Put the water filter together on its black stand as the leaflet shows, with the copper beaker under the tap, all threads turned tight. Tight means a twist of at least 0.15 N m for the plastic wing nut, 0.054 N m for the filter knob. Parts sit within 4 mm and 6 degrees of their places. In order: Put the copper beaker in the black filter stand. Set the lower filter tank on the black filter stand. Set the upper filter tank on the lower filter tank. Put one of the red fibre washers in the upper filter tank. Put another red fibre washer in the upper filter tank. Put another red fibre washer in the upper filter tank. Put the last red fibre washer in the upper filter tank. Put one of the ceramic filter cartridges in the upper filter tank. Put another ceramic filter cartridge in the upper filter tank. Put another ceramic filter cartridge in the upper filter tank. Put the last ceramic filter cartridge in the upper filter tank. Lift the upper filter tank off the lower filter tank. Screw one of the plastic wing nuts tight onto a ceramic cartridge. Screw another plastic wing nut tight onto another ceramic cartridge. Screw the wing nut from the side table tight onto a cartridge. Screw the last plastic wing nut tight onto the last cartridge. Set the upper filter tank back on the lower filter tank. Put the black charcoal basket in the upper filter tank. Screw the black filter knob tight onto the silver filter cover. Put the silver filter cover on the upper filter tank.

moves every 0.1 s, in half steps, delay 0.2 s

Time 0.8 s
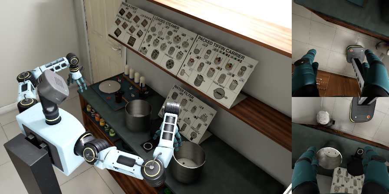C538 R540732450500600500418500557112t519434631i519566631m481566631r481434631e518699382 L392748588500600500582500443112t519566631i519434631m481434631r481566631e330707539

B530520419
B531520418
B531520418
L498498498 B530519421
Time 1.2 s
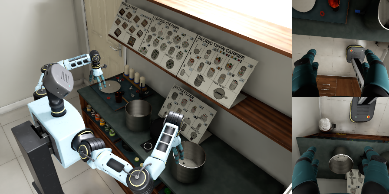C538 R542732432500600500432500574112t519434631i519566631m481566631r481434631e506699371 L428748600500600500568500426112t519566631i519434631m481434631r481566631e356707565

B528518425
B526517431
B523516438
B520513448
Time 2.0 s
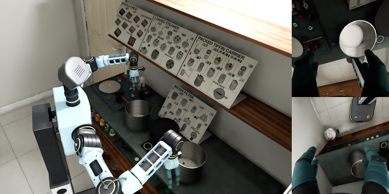C538 R537732404500600500463500593112t519434631i519566631m481566631r481434631e479700359 L490748601500600500537500407112t519566631i519434631m481434631r481566631e413707595

hold
hold
hold
hold
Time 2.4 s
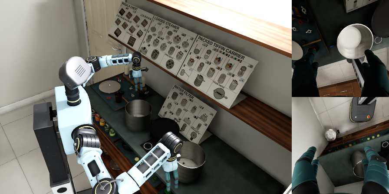C538 R535732401500600500465500594112t519434631i519566631m481566631r481434631e476700358 L494748600500600500535500406112t519566631i519434631m481434631r481566631e418707596

hold
hold
hold
L490504506500490500500t500498500i500503500m500503500r500497500
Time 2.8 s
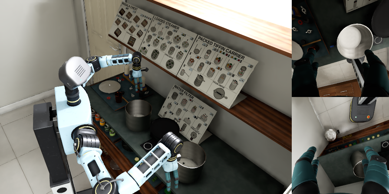C538 R536732402500600500465500594112t519434631i519566631m481566631r481434631e476700358 L494748600500600500535500406112t519566631i519434631m481434631r481566631e418707596

L484514514500478500500t500488500i500512500m500512500r500488500
L471530529500458500500t500488500i500512500m500512500r500488500
L461544545500438500500t500489500i500511500m500511500r500489500
L448558559500420500500t500489500i500511500m500511500r500489500
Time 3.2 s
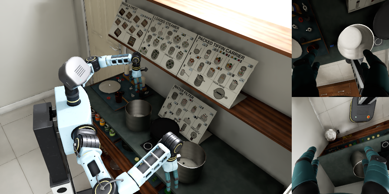C538 R536732401500600500465500594112t519434631i519566631m481566631r481434631e476700358 L493749601500600500541500409103t519559632i519440631m481440631r481560631e418707596

L440566566500408500500t500497501i500505501m500505501r500495501
L436570570500400500500t500486500i500522500m500522500r500478500
L436570572502398500500t500497499i500503499m500503499r500497499
L434574574502394500500t500498499i500501499m500501499r500499499
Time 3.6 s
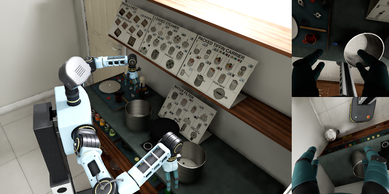C538 R536732402500600500465500594112t519434631i519566631m481566631r481434631e476700358 L484759611500600499578500437082t519549632i519451632m481451632r481549632e410709598

L432576576502392500500i500495499m500495499r500505499
L432576574502392500500t500501500
L434572572502394500500
L434570572502396500500
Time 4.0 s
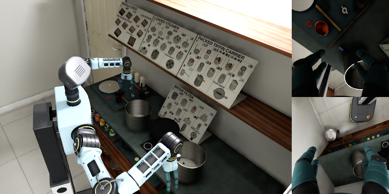C538 R536732402500600500465500594112t519434631i519566631m481566631r481434631e476700358 L474772623500600499600500495073t519545631i519455631m481455631r481545631e402711598

L436570570502400500500
L440566566502406500500
L446558559502416500500
L459544545502434500500
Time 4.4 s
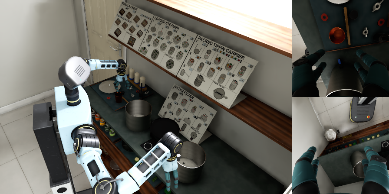C538 R536732402500600500465500594112t519434631i519566631m481566631r481434631e476700358 L463784636500600499585501553074t519545631i519455631m481455631r481545631e399713597

L471530529502454500500
L484516516
L492506504500490500500
hold
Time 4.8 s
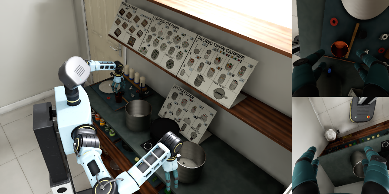C538 R536732402500600500465500594112t519434631i519566631m481566631r481434631e476700358 L456792643500600500560500580074t519545631i519455631m481455631r481545631e399715597

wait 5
L498496498
hold
hold
hold
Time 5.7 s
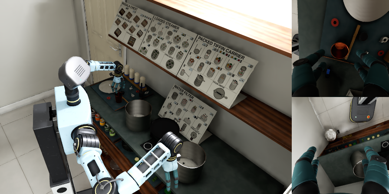C538 R536732402500600500465500594112t519434631i519566631m481566631r481434631e476700358 L456792644500600500558500582074t519545631i519455631m481455631r481545631e399715597

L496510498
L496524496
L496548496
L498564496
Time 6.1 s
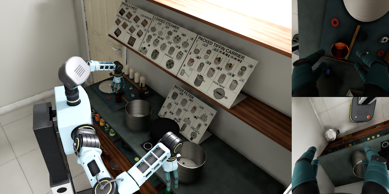C538 R536732402500600500465500594112t519434631i519566631m481566631r481434631e476700358 L456793644500600500558500582074t519545631i519455631m481455631r481545631e399715597

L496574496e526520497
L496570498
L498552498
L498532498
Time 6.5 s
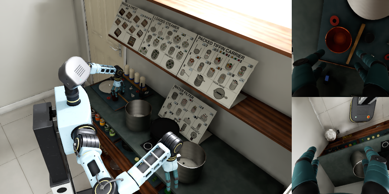C538 R536732402500600500465500594112t519434631i519566631m481566631r481434631e476700358 L455804643500600499558501582074t519545631i519455631m481455631r481545631e402718597

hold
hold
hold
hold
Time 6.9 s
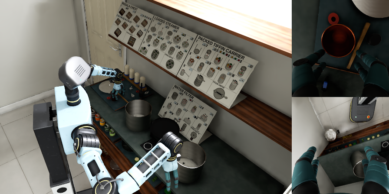C538 R536732402500600500465500594112t519434631i519566631m481566631r481434631e476700358 L455809643500600500558501582074t519545631i519455631m481455631r481545631e405721596

L500490500
L500480500
L500458500
L498440500
L498424500
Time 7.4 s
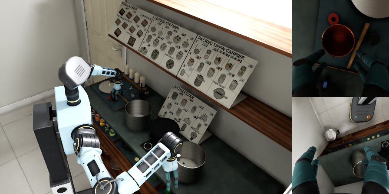C538 R536732402500600500465500594112t519434631i519566631m481566631r481434631e476700358 L455808643500600500558500582074t519545631i519455631m481455631r481545631e404720597

L498424498
L500436498
L500456498
L500478498500500500500
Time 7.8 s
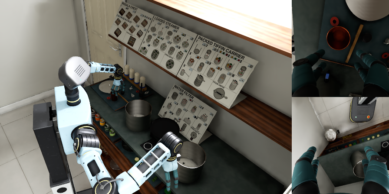C538 R536732402500600500465500594112t519434631i519566631m481566631r481434631e476700358 L455797643500600500558500582074t519545631i519455631m481455631r481545631e400716597

L498490500
hold
hold
hold
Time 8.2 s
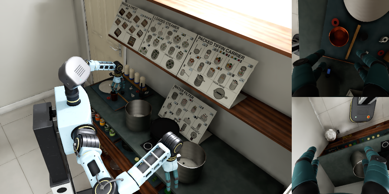C538 R536732402500600500465500594112t519434631i519566631m481566631r481434631e476699358 L456792643500600500558500582074t519545631i519455631m481455631r481545631e398714597

L496498500500492500500
L494498502500482500500
L490498504500464500500
L484500508500444500500
L480500509500428500500
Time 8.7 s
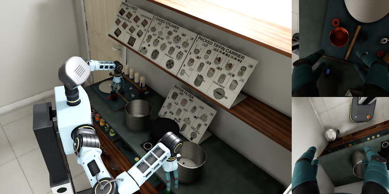C538 R536732402500600500465500594112t519434631i519566631m481566631r481434631e476700358 L455792643500600500555500584074t519545631i519455631m481455631r481545631e398714597

L476500511500416500500
L474498511500408500500
L474498511500404500500
L474498511500404500500
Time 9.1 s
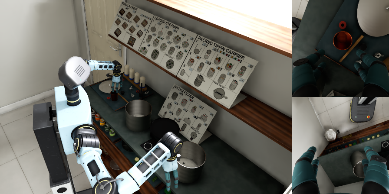C538 R536732402500600500465500594112t519434631i519566631m481566631r481434631e476700358 L453792645500600500520500598074t519545631i519455631m481455631r481545631e397714597

L476500511500406500500
L476500511500414500500
L478500509500422500500
L482498507502442500500
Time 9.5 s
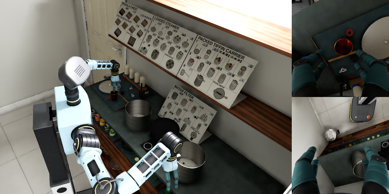C538 R536732402500600500465500594112t519434631i519566631m481566631r481434631e476700358 L448792647500600500465500594074t519545631i519455631m481455631r481545631e395713597

L488498504502460500500
L494498502500480500500
hold
L498498498500498500500
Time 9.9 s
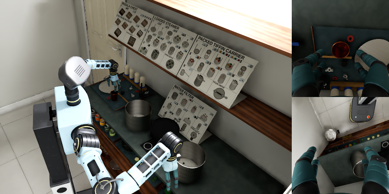C538 R536732402500600500465500594112t519434631i519566631m481566631r481434631e476699358 L445792649500600500432500574074t519545631i519455631m481455631r481545631e394713597

hold
L498498498
hold
L498506498
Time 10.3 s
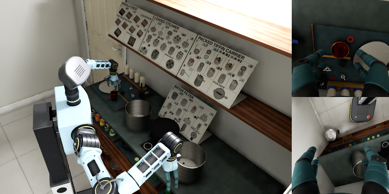C538 R536732402500600500465500594112t519434631i519566631m481566631r481434631e476699358 L445792649500600500430500571074t519545631i519455631m481455631r481545631e394713597

L498516498
L498534496
L498556496
L498570496
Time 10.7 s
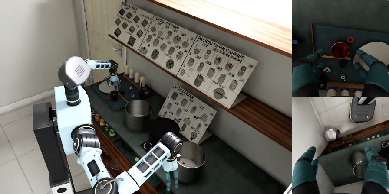C538 R536732402500600500465500594112t519434631i519566631m481566631r481434631e476699358 L445793649500600500430500571074t519545631i519455631m481455631r481545631e394713597

L498574498
L496562498
L496542498
L498522498
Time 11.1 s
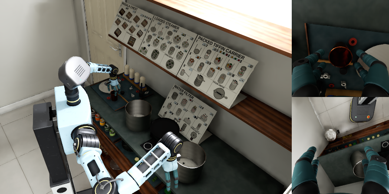C538 R536732402500600500465500594112t519434631i519566631m481566631r481434631e476699358 L445805649500600500430500571074t519545631i519455631m481455631r481545631e398717597

hold
hold
hold
Lt500495500i500505500m500505500r500495500
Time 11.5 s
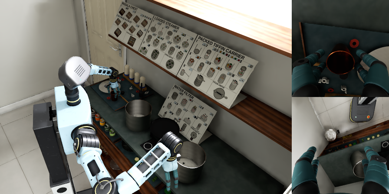C538 R536732402500600500465500594112t519434631i519566631m481566631r481434631e476700358 L445809648500600500430500571074t519545631i519455631m481455631r481545631e400720597

hold
Lt500495500i500505500m500505500r500495500
Lt500495500i500505500m500505500r500495500
Lt500495500i500505500m500505500r500495500
Lt500495500i500505500m500505500r500495500
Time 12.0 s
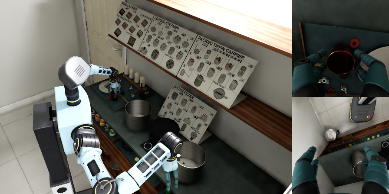C538 R536732402500600500465500594112t519434631i519566631m481566631r481434631e476700358 L445809649500600500430500571064t519540631i519460631m481460631r481541631e400720597

Lt500495500i500505500m500505500r500495500
Lt500495500i500505500m500505500r500495500
Lt500495500i500505500m500505500r500495500
Lt500495500i500505500m500505500r500495500
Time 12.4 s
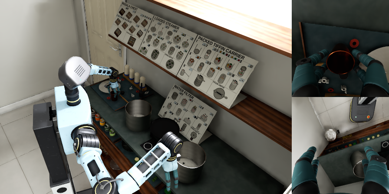C538 R536732402500600500465500594112t519434631i519566631m481566631r481434631e476700358 L445809649500600500430500571053t519534631i519465631m481465631r481535631e400720597

Lt500499500i500505500m500501500r500499500
Li500501500
Lt500495499i500507499m500508499r500493499
Lt500490498i500513497m500514497r500486497
Lt500487497i500517496m500519496r500481496
hold
Lt500489498
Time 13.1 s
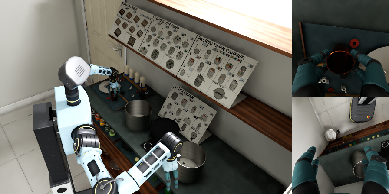C538 R536732402500600500465500594112t519434631i519566631m481566631r481434631e476700358 L445809649500600500430500571044t519530631i519470631m481468631r481531631e400720597

hold
Lr500484496
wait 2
L498490498
L498480498
L498462500
L498444498
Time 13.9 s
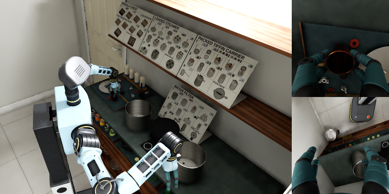C538 R536732402500600500465500594112t519434631i519566631m481566631r481434631e476700358 L445809649500600500430500571043t519529631i519470631m481468631r481531631e400720597

L500424496
L504410488
L513402472500502500500
L521398457
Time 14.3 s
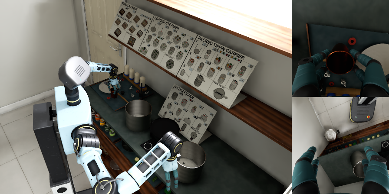C538 R536732402500600500465500594112t519434631i519566631m481566631r481434631e476700358 L445799648500600500430500571043t519529631i519470631m481468631r481531631e396716597

L532394437498504500500
L542394423498506500500
L551400411498508500500
L555414404500508500500
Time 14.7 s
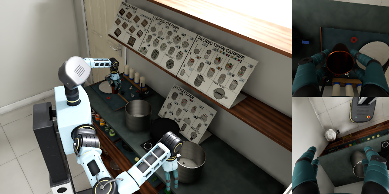C538 R536732402500600500465500594112t519434631i519566631m481566631r481434631e476699358 L449782641500600501431500572043t519529631i519470631m481468631r481531631e390710596

L559438394498508500500
L563462384498506500500
L569480378498506500500
L574492372498506500500
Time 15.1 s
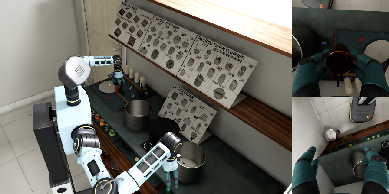C538 R536732402500600500465500594112t519434631i519566631m481566631r481434631e477699358 L459769625500600501434499575043t519529631i519470631m481468631r481531631e387708596

L576498366498508500500e558512510
L578500362498508500500e570512508
L576500362498508500500e582514504
L576498366498506498500e588516500
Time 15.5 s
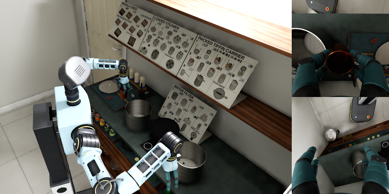C538 R536732402500600500465500594112t519434631i519566631m481566631r481434631e476699358 L471767604500600501437499578043t519529631i519470631m481468631r481531631e394710597

L574498368498506498500
L572498372498506498500
L572500372498508500500
L572500372498508500500
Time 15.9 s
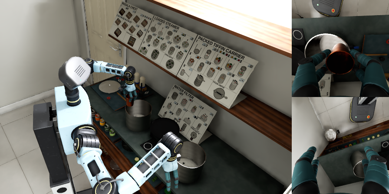C538 R536732402500600500465500594112t519434631i519566631m481566631r481434631e476700358 L485767581500600501440499580043t519529631i519470631m481468631r481531631e408712598

L572498372498508500500
L572500372500506498500
L570504374500506498500
L570514376500506498500e604512437
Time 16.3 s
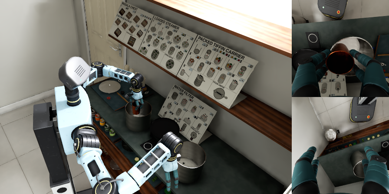C538 R536732402500600500465500594112t519434631i519566631m481566631r481434631e476700358 L497767560499600500443499582043t519529631i519470631m481468631r481531631e426715594

L567532378498508498500e600514427
L567550380498508498500
L561562390498506498500
L551564405498506498500
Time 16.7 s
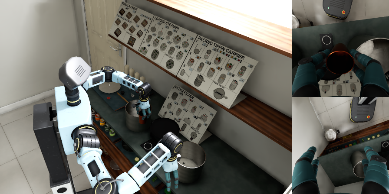C538 R536732401500600500465500594112t519434631i519566631m481566631r481434631e476700358 L510771539499600501447499585043t519529631i519470631m481468631r481531631e444718583

L536552431
L523536455
L511520478500502498500
hold
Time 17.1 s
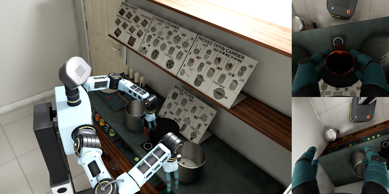C538 R536732401500600500465500594112t519434631i519566631m481566631r481434631e476700358 L519781523499600500449499586043t519529631i519470631m481468631r481531631e457722570

hold
L498498502
L498498502
Lt499490498i501517496m501518496r501484497
hold
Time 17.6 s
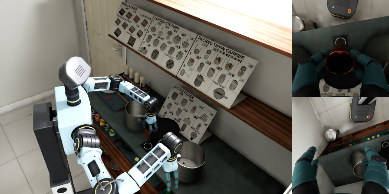C538 R536732401500600500465500594112t519434631i519566631m481566631r481434631e476700358 L520782521500600500450500586043t519529631i519470631m481468631r481531631e458723567

hold
L496498504
hold
L496498504
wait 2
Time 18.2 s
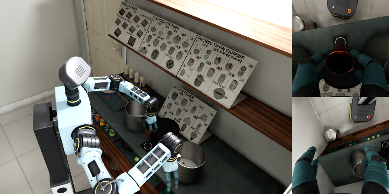C538 R536732401500600500465500594112t519434631i519566631m481566631r481434631e476700358 L520782522500600500450500586043t518529631i519470631m481468631r481531631e458723567

hold
L496514502
L496532502
L494564502
L494588502
L496606502
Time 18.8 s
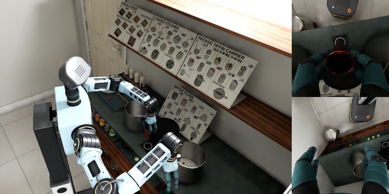C538 R536732401500600500465500594112t519434631i519566631m481566631r481434631e476700358 L520784522500600500450500586043t518529631i519470631m481468631r481531631e458724567

L496610502
L496594500
L496570500
L496542502
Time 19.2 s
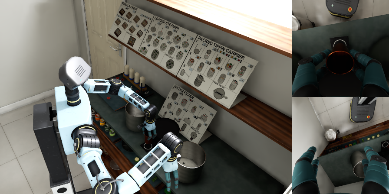C538 R536732401500600500465500594112t519434631i519566631m481566631r481434631e476700358 L520801522499600500450499586043t518529631i519470631m481468631r481531631e457731564

L498522502
hold
hold
hold
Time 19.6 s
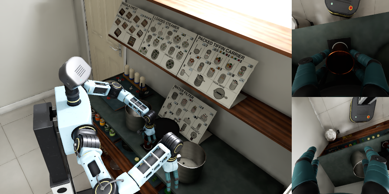C538 R536732401500600500465500594112t519434631i519566631m481566631r481434631e476700358 L519810522500600500450499586043t518529631i519470631m481468631r481531631e457735562

Lt500493498i501513497m501514497r501488497
Lt500497499i500504499m500505499r500496499
Lt500501500i500499500m500499500r500501500
Lt500503500i500497500m500497500r500503500
Lt500505500i500495500m500495500r500505500
Lt500512500i500489500m500489500r500511500
Lt500510500m500492500r500509500
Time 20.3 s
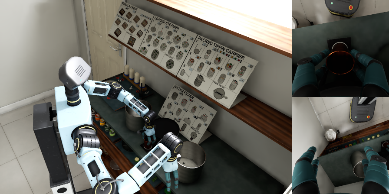C538 R536732401500600500465500594112t519434631i519566631m481566631r481434631e476699358 L519811522500600500450500586048t519532631i519468631m481466631r481533631e457735561

Lt500506500i500494500m500495500r500506500
Lm500499500r500502500
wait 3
L496492502
L496482500
L494460498
